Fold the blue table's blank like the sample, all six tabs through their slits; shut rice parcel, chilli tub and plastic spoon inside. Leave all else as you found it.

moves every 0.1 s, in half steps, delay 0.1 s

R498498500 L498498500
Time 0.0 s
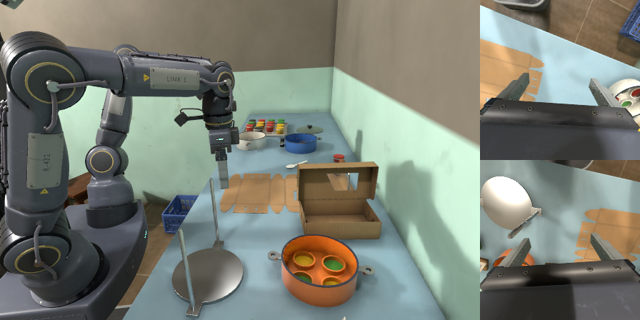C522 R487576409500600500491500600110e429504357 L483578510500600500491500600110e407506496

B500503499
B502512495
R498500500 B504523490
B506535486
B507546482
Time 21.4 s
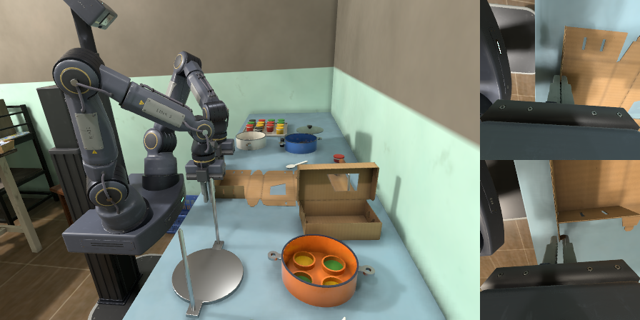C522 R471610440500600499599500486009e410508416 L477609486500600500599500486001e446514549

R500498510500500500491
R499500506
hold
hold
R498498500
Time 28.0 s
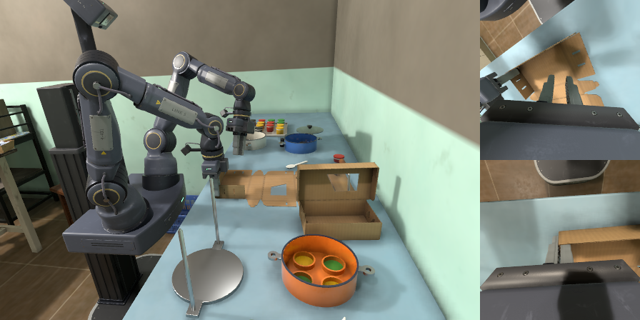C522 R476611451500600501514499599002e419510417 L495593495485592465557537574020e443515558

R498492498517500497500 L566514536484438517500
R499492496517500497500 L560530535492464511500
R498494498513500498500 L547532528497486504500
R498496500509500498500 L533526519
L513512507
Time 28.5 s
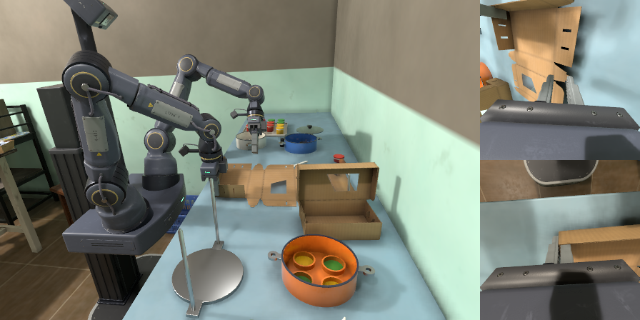C522 R476610450502599512514488598002e415510413 L511597503493586449511551585023e448518561

L502502502
R498498500
hold
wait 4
L498498498
hold
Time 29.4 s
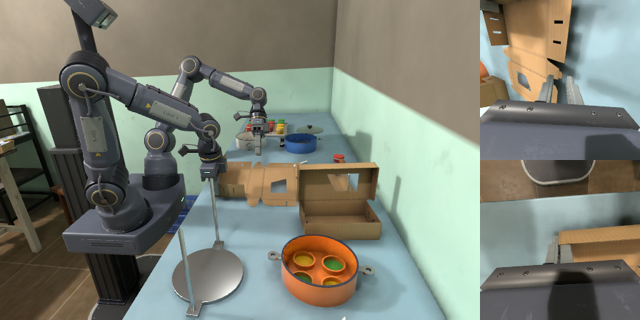C522 R475610450502599514514486598002e414510413 L513599504493586449512551585023e449519561

hold
hold
L497508493
L498516487498502500500
L500528480
L498534477
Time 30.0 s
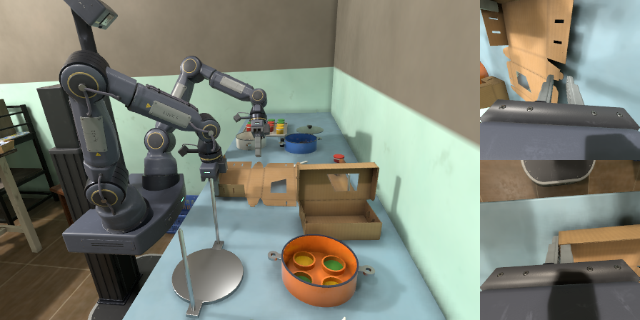C522 R475610450502599514514486598002e414510413 L513601503493586449512551585023e451519561

L498532479
L497520485
L498500491
L497484495506502499500
L497486495521502496500
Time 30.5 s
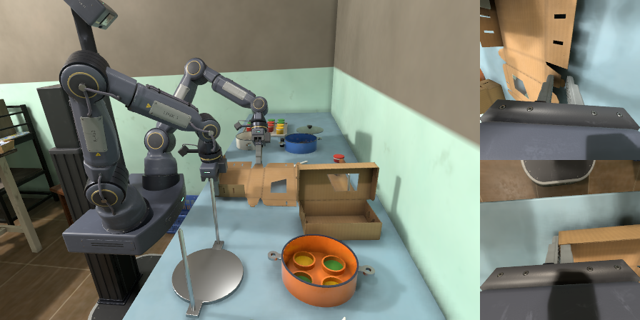C522 R475610450502599514514486598002e414510413 L513607498493586449513552585023e454521559

R498500500498498500500 L497500495538500493500
R498502500496498501500 L497514495555500493500
R500502502494500501500 L497518495567500491500
R499502504492500500500 L498522498571500490500
R499502504490498500500 L498524498567500489500
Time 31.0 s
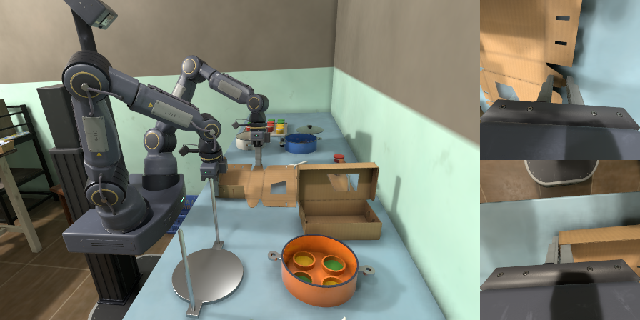C522 R475610450501599510515490598002e416510414 L513608497497599484515517597023e454518546

R499504504490498500500 L498522498542498492500
R500506502490498500500 L497520493515500497500
R499504504492498500500 L497516493494500501500
L496514491485500503500
L497512493479500504500
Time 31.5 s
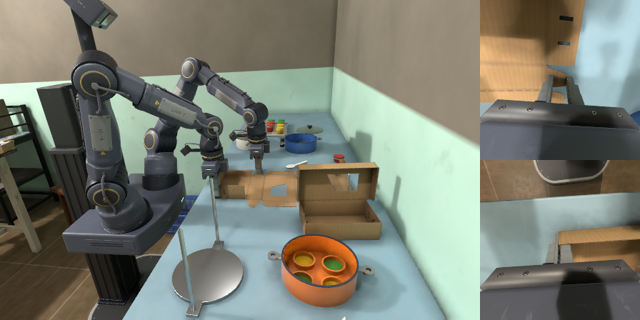C522 R476611451500600501514499599002e418510417 L513613496502599513515487598023e457520532

R498502502500500500500 L497512495479500504500
L499510496485500501500
L498508498492500500500
L498492508487500502500
L501474516474500505500
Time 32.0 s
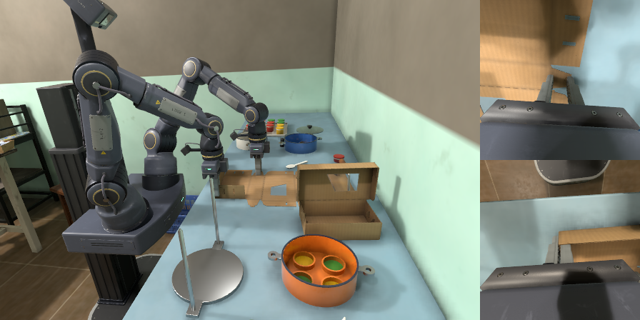C522 R475611451500600500514500599002e419510417 L512614495500600500515500599024e457520537

R498500500504500499500 L502462523456500507500
R498498500509500498500 L502462521444500507500
R498494498515500499500 L500470510448500506500
R498490498517500497500 L498478498460500504500
R497492495515500499500 L496490487
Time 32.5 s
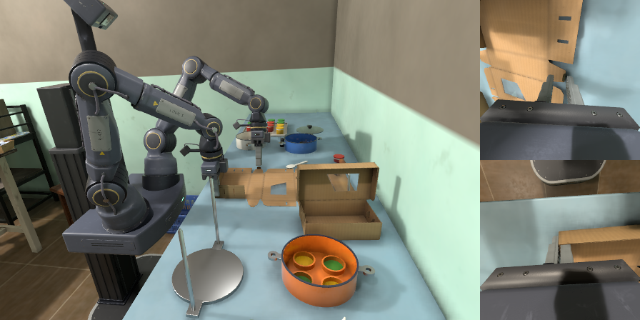C522 R476611451501600506514494599002e417510415 L513607499495593464514536592023e454519554

R496494497511500498500 L496502487498500500500
L496506487506500499500
L496502489506500499500
L496486489506500499500
L496472487509500498500
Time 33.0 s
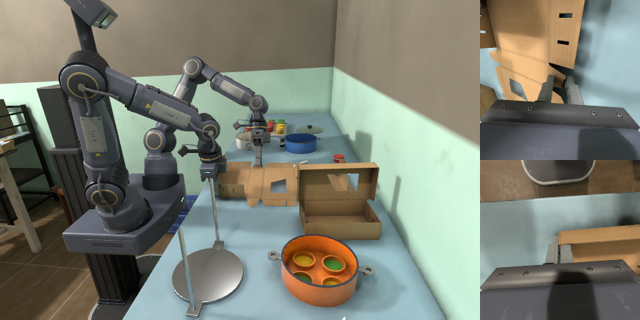C522 R475610450502599514514486598002e414510413 L513607496494591459514542590023e454520555

L496464479515500497500
L493470472521500496500
L493480466523500497500
L493488464523500497500
L494498468519500498500
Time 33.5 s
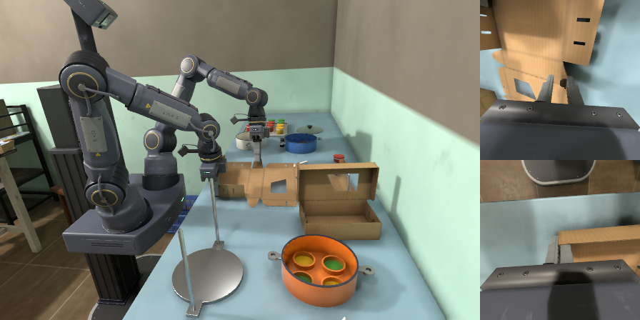C522 R475610450502599514514486598002e414510413 L512600490496596472514528595023e452517548

L495500476511500498500
L493486493500500500500
L493470507492500500500
L494476511492500500500
L495490505496500501500
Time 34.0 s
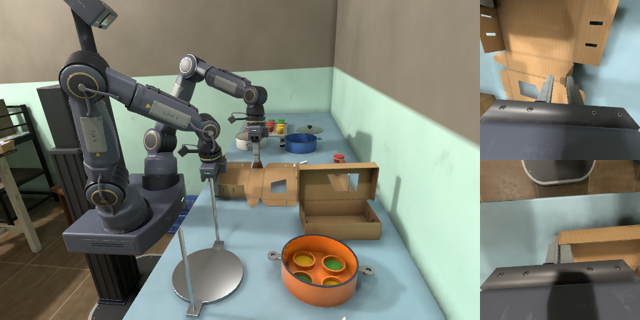C522 R475610450502599514514486598002e414510413 L510597486497598479515521597023e452517544

hold
hold
L500500500
hold
L487496516496500499500
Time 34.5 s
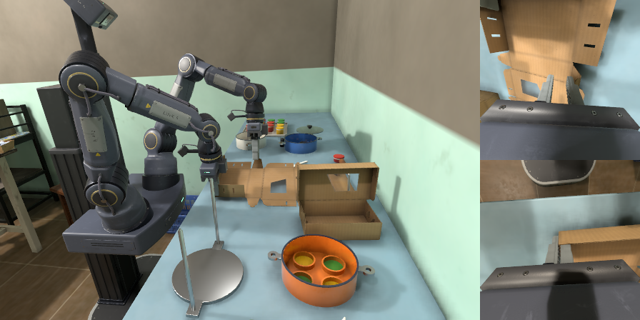C522 R475610450502599514514486598002e414510413 L510596486497597477514523596023e452517545

L467488540489500502500
L453488562485500503504
L450498567485500501500
L458520555489500502505
L476544538494500501500
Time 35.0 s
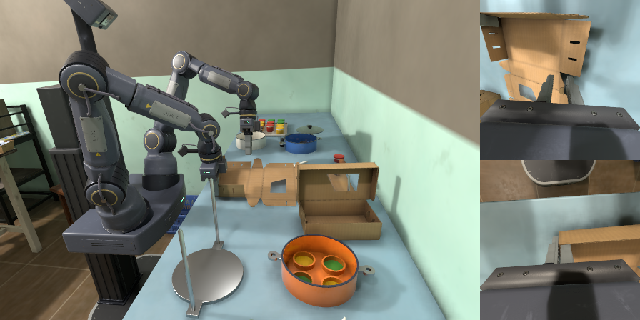C522 R475610450502599514514486598002e414510413 L502595497496595468514532594027e442513555

R500500500 L491556516
L496552501
L496534491
L496512489500500500500
R498500502496500501500 L496496489498500502500
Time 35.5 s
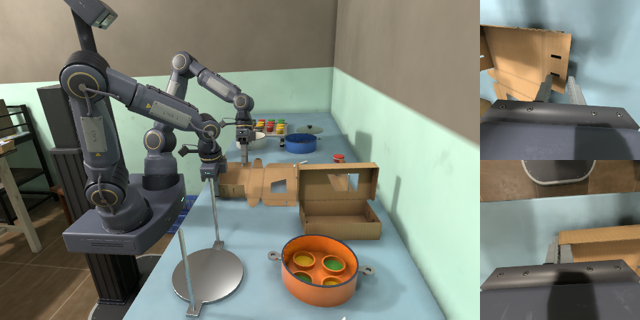C522 R475610450502599514514486598002e414510413 L499606501495594466514535593028e443514557

R498504502489500502500 L498492491491500502500
R499506504485500501500 L497492485489500502500
R499506504485500501500 L494492478491500502500
R499504504487500502500 L493490466
R500504502491500502500 L492488458500500500500
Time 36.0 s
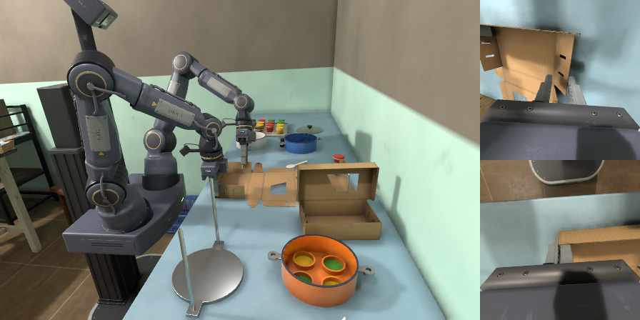C522 R475611451501600505514495599002e417510415 L499605497494592461513540591028e443515557

R500502502496500501500 L491492453504500499500
L491498451507500497500
L491508453509500498500
L492516458506500499500
L495524466504500501500
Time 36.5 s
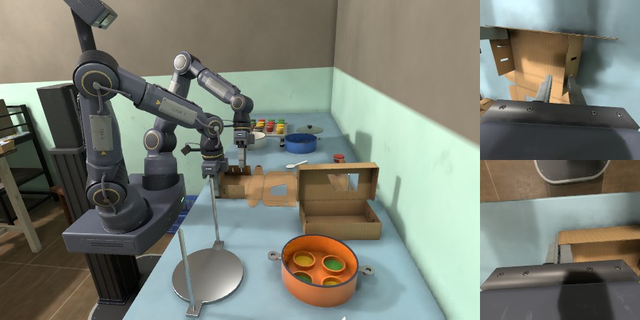C522 R476611451500600500514500599002e419510417 L497605486495593464514536592028e446514551

L497526477504500499500
L497522485
L496518491
L497512495
hold
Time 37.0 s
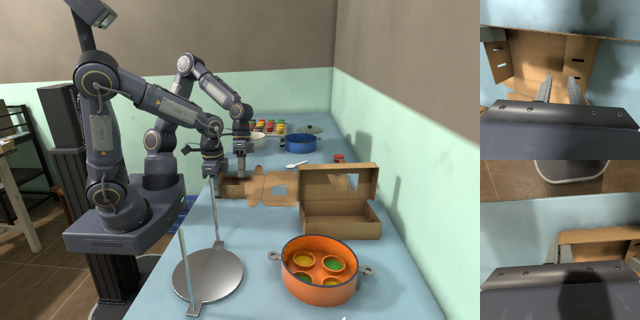C522 R476611451500600500514500599002e419510417 L496611480495594467514533593028e450516546

L498492502
L499476506
L494458521506492501497
L485444544514478501500
L474448558520456504500
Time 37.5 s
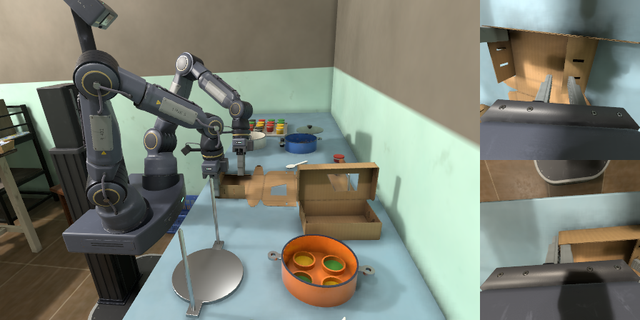C522 R476611451500600500514500599002e419510417 L496607481495595469512532594028e448515547

L470468559519430508500
L469488553516412511500
L470496547514406511500
L471498545514406511497
L470498547514404511500
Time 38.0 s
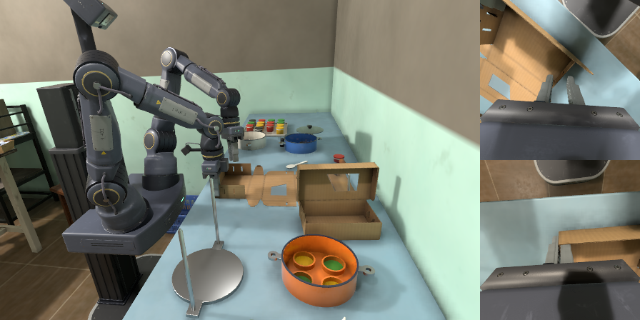C522 R476611451500600500514500599002e419510417 L489600495503598483452516586025e432509551

L471498543513410509500
L474498538513422509500
L480500531511436506500
L483498525507448506500
L486498518505462503500
